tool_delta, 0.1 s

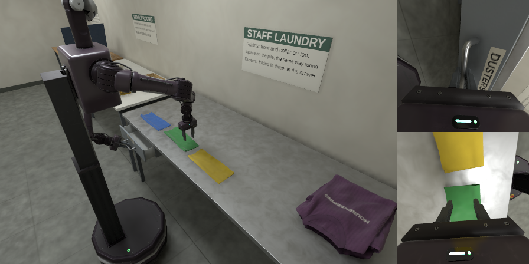R -92 808 1212, 0 100 0, -83 0 -55, 50. L -577 993 1399, 75 56 35, 45 -82 35, 12. Base. Camera 1693, -2 54 84, 100 4 0

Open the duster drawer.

R500500500 L498490488501500501495 B500500500
